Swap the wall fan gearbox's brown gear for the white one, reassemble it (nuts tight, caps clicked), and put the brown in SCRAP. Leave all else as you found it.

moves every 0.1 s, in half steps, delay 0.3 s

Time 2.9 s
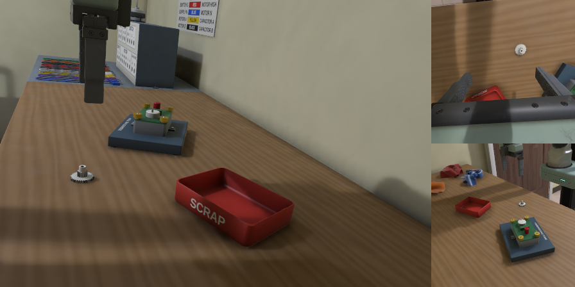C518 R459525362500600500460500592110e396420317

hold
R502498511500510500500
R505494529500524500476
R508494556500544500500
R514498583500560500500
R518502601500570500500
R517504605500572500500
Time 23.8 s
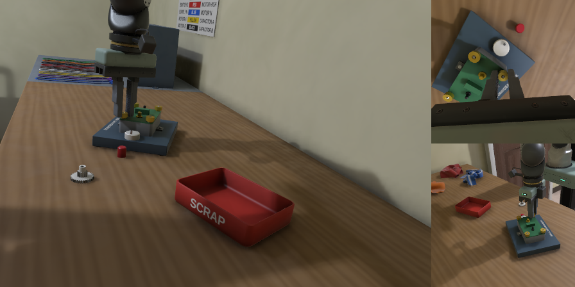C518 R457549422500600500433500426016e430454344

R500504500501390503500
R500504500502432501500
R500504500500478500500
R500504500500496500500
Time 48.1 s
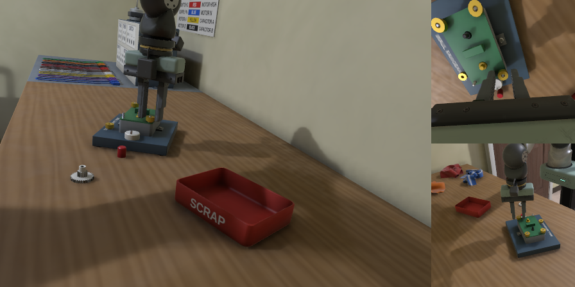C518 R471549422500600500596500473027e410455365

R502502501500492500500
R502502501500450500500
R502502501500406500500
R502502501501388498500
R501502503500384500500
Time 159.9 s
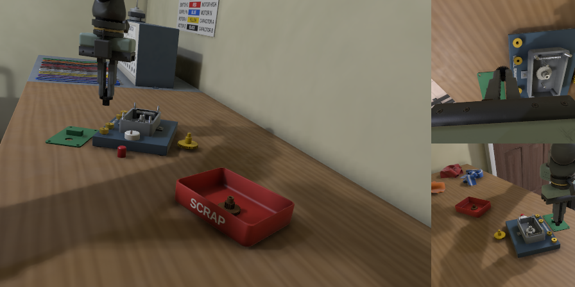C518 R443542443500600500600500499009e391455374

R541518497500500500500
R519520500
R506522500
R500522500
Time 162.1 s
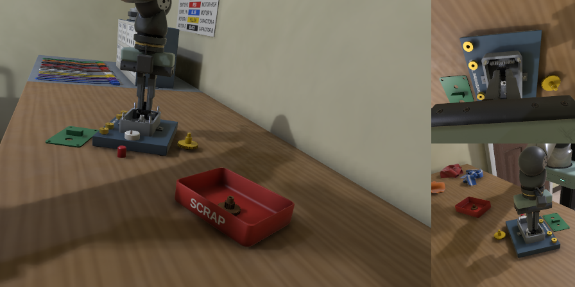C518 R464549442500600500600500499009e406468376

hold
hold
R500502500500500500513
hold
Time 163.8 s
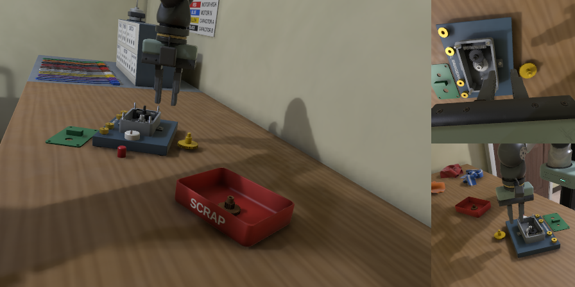C518 R479543434500600500600500499025e415470372

R513514494
R503502499
hold
hold
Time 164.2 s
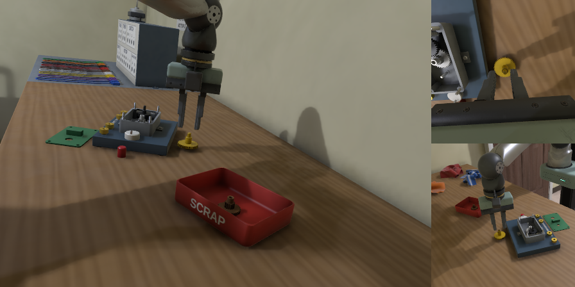C518 R492552427500600500600500499025e423478369

R500520500
R500536500
R500532500
R498518499
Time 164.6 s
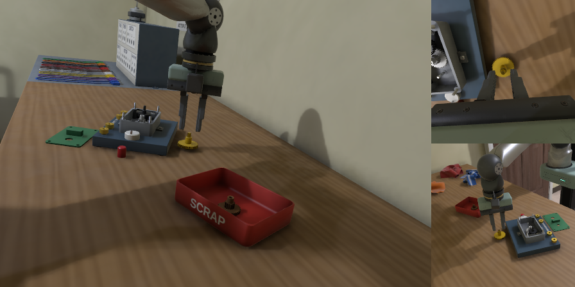C518 R492552427500600500600500499025e424479369

R500508500
R500502500
hold
R500500500500500500476
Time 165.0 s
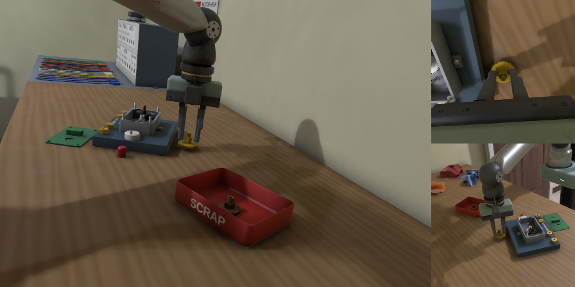C518 R492558426500600500600500499025e424481370

hold
R500500500
hold
hold
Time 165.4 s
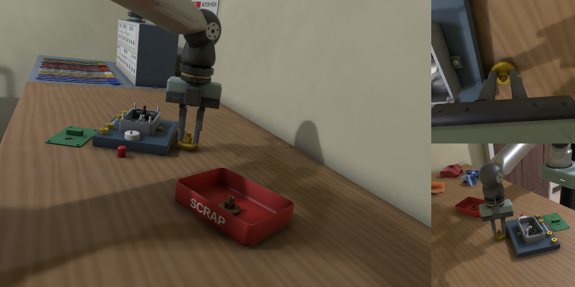C518 R492559426500600500600500499013e424481370

hold
R500486500
R500472500
R500460500
R498456499
R485452501
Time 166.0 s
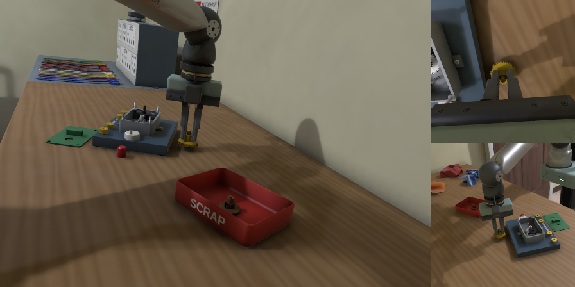C518 R492557427500600500600500499013e424480370

R467452503
R441446505
R420444506
R409466507
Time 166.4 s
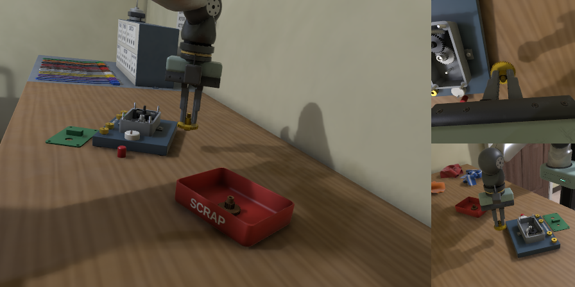C518 R489547427500600500600500499013e422475369

R413496506
R435512505
R458514505
R480518502
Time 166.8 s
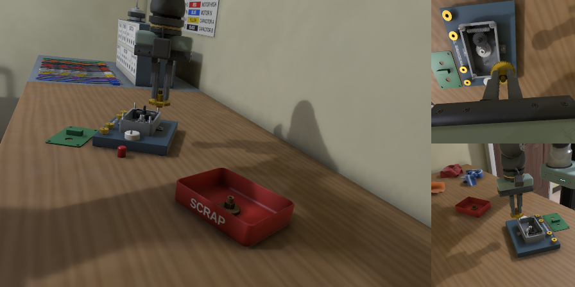C518 R472538428501600500600499499013e409459368

R494522500
R500522500
R502518501
R500510500
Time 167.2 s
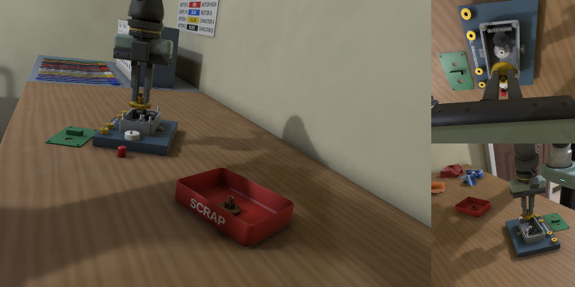C518 R464542428500600500600500499013e402454369

R500504500
hold
hold
R500502500
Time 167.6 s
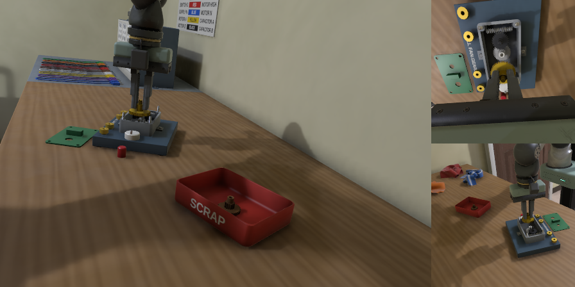C518 R464545429500600500600500499013e402455369

R502504501
R502508501
R500510500
R500510500
R500510500
R500510500
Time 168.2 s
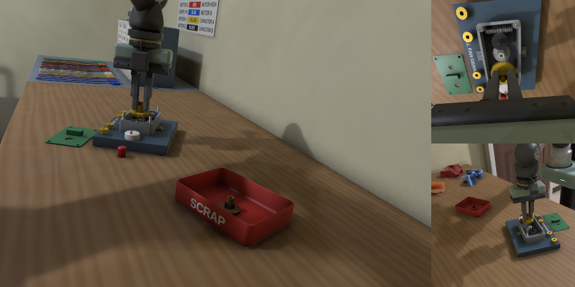C518 R464546429500600500600500499013e403456370

R500514500
R500514500
R500510500
R500512500
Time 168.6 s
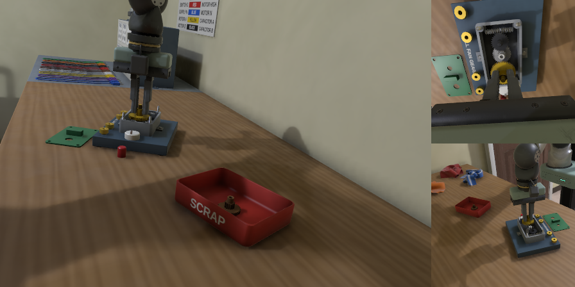C518 R464548429500600500600500499013e403457370

R500510500
R500508500
hold
hold
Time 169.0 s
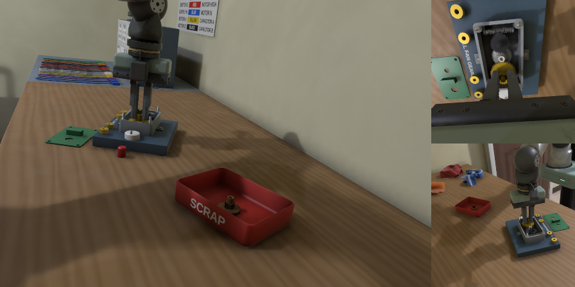C518 R464551429500600500600500499013e403458371

R500502500500500500511
hold
hold
hold
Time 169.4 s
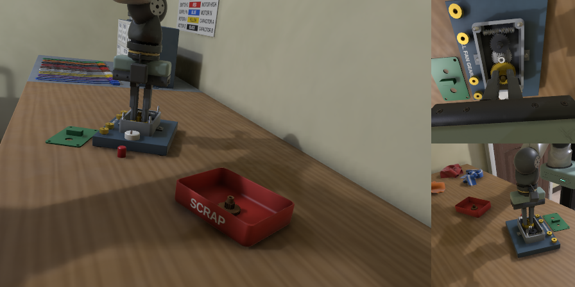C518 R464552429500600500600500499013e403458371

R500492500
R500480500
R499472502
R499468502
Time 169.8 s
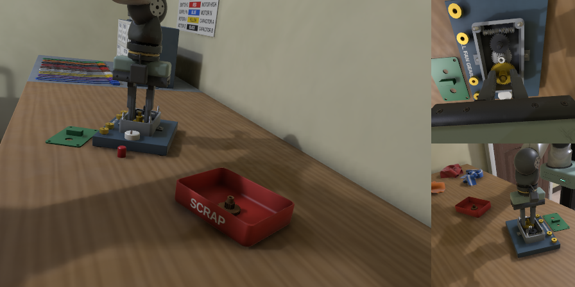C518 R464552429500600500600500499024e403458371

R491468497
R475474493
R448482491500500500520
R419488485
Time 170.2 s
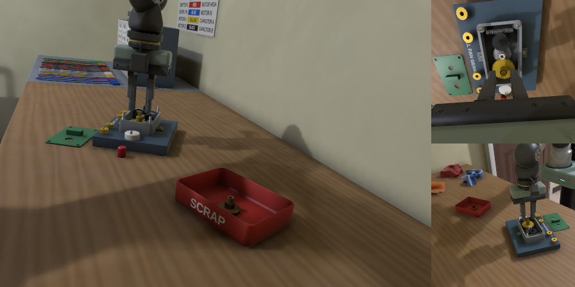C518 R463546429500600500600500499024e403456370

R401510481
R397546479
R413564483e453488507
R436560489
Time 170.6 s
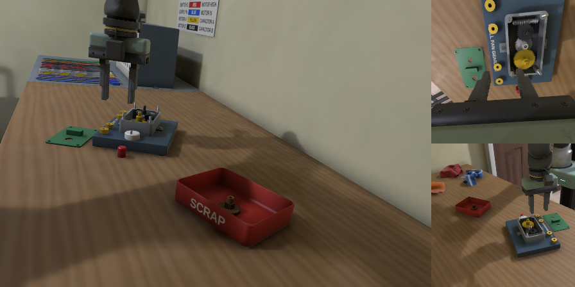C518 R449542426501600501600500499044e394447367

R464544494
R487528495
R499514497
hold
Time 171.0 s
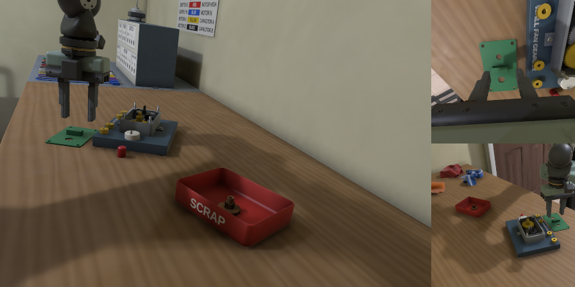C518 R433554423500600500600500499044e384443367

hold
hold
R499510502
R499522502
R500522500
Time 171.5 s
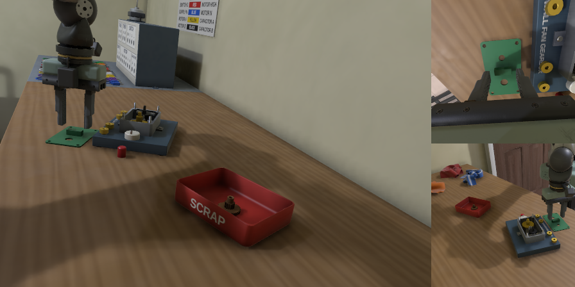C518 R432558422500600500600500499044e384444368

R500514500
R500508500
hold
hold
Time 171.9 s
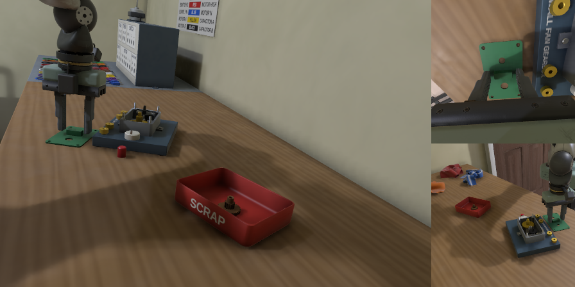C518 R432561422500600500600500499044e385446369

R500500500499500502460
R500500500499500502460
R500500500500500500462
hold
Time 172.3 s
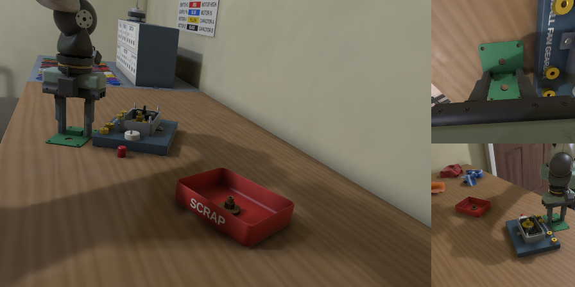C518 R432562422500600500600500499044e385446370

hold
hold
hold
hold
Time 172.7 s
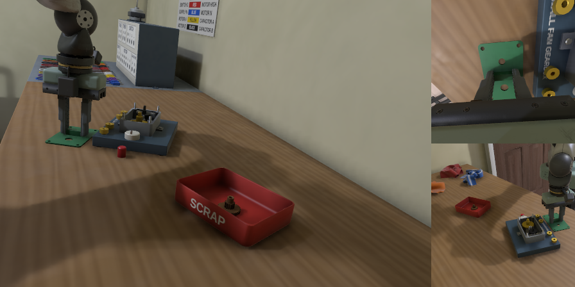C518 R432562422500600500600500499031e385447370

R500486500
R500472500
R500462500
R500458500
R500454500
R504454501
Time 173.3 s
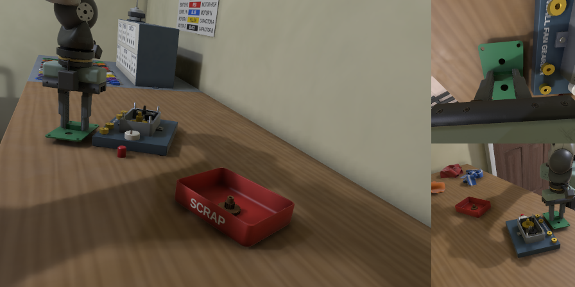C518 R432558422500600500600500499031e385445368

R519450507
R537448515
R567460527
R593478538
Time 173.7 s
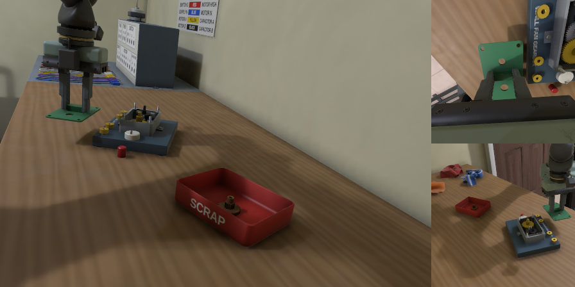C518 R432548423500600500600500499031e383441365

R603494544
R599504543
R576514532
R549520519
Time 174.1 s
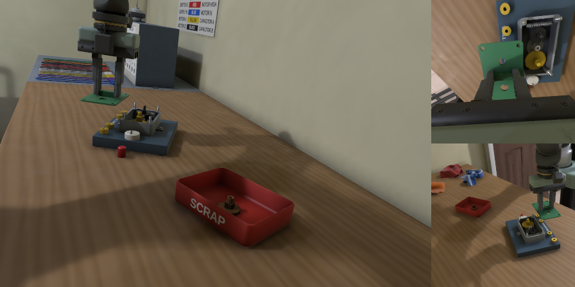C518 R449540430499600500600501499031e390446367

R522512510
R507504504
hold
hold
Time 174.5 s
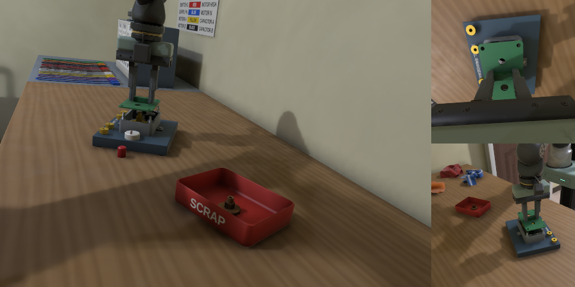C518 R464543436499600500600501499031e403460373

hold
R500502500
R501506498
R501508498
R500510500
R500510500
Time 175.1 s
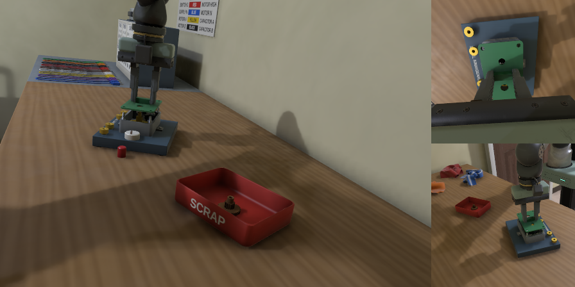C518 R464543436500600500600500499031e404461373

R500510500
R500510500
R500510500
R500508500
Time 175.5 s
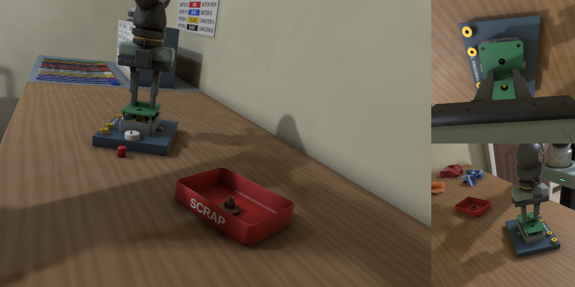C518 R464545436500600500600500499031e404461373

R500508500
R500510500
R500510500
hold
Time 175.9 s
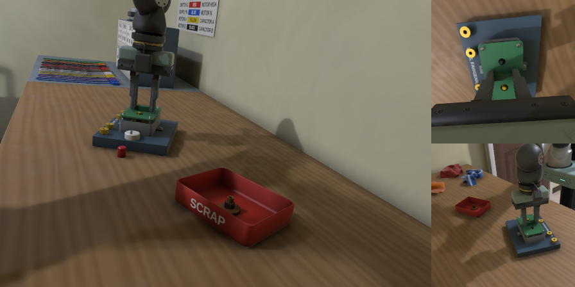C518 R464548436500600500600500499031e404462374

R500502500
hold
hold
R500502500500500500513
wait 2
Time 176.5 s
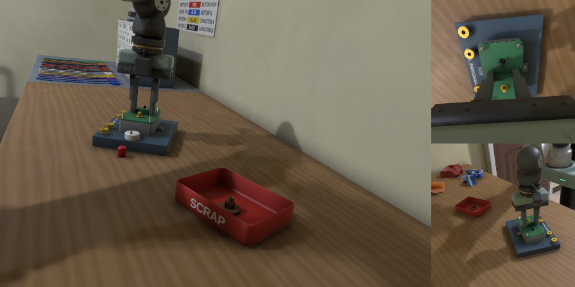C518 R464549436500600500600500499031e404463374

hold
R500490500
R500474500
R496468499501480498500
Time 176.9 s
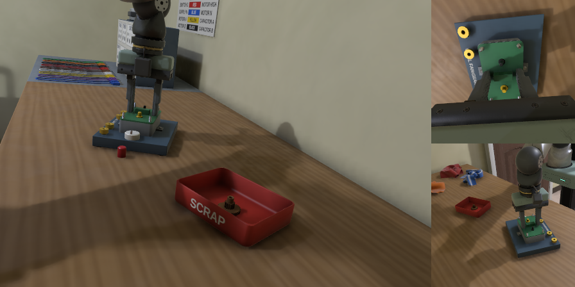C518 R464550436500600500600500499044e404463374

R488478492500444500500
R474486483500414500483
R463492472500396500500
R452494467500388500500
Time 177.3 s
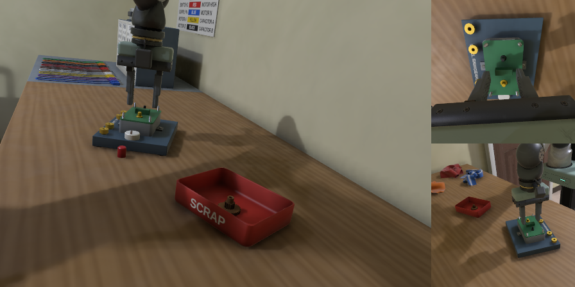C518 R463544435500600500599500512044e403461373

R453500465500386500500
R460504469500392500500
R471508479498404499500
R482508490498432499500
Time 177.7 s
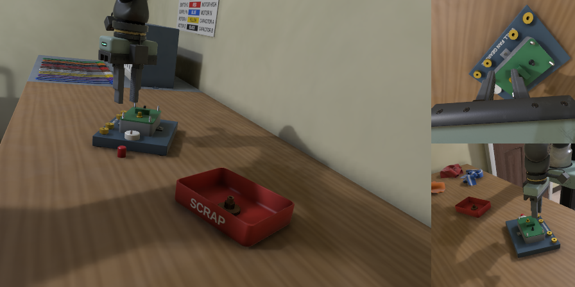C518 R455543429500600500560499580027e402450366

R492504497499470502500
R501500498499492502500
hold
hold
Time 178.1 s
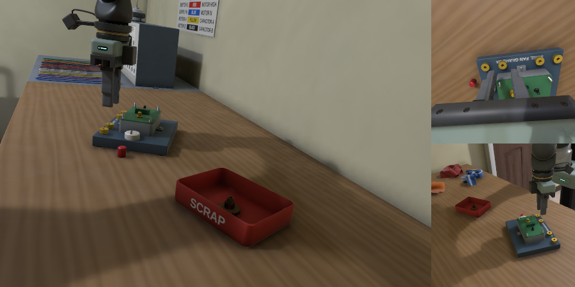C518 R449544425501600500502500600027e402444360

R500522500500502500500
R500542500
R499550502
R499544502
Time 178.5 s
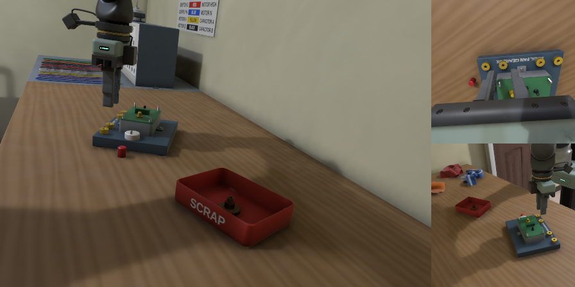C518 R449545425500600500501500600027e402444360

R500534500
R500518500
hold
R500502500
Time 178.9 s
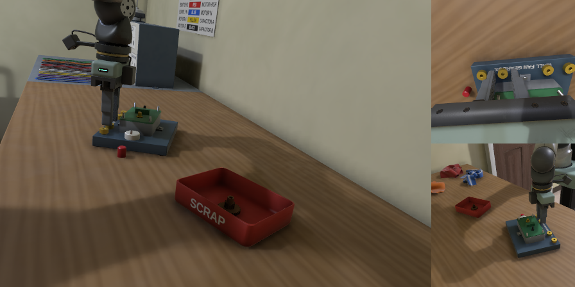C518 R449555425500600500502500600027e404448363

R500500500500500500473
hold
hold
hold
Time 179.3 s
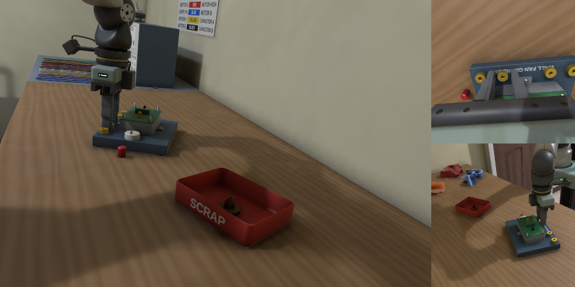C518 R449557425500600500502500600022e405449363

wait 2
R500488500
R500472500
R501446498
R500432500500494500500
R502452501500464500500
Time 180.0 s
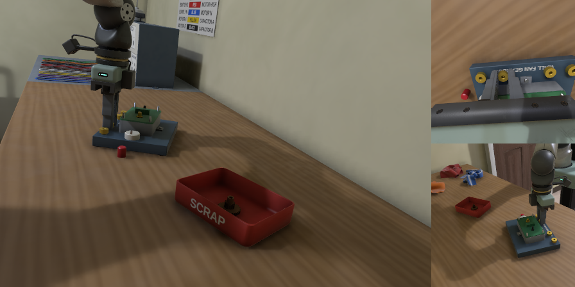C518 R449556425500600500502500600016e404448363

R504484499500430500500
R508498496500406500500
R508498496500392500500
R510498497500386500500
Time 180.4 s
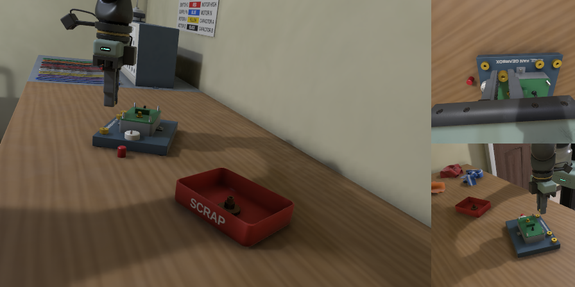C518 R449544425500600500489500599016e403444359

R511500498500386500500
R512500496500386500500
R510500495500386500500
R510498497500386500500
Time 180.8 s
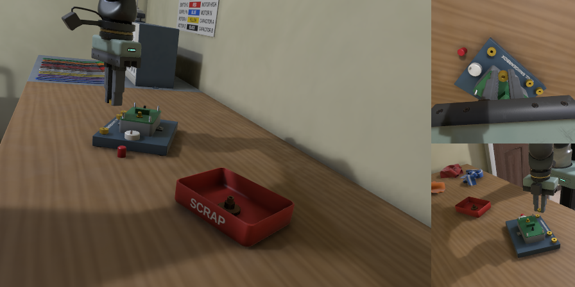C518 R451544424500600500421500561016e409444355

R510498497500384500500
R510502497500384500500
R510502497500386500500
R511502498500386500500
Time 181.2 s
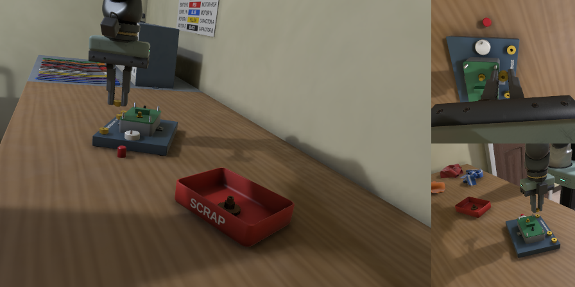C518 R453543424500600500403500478016e417446350

R510504497500386500500
R507504498500386500500
R505502498502388501500
R503502499502398501500
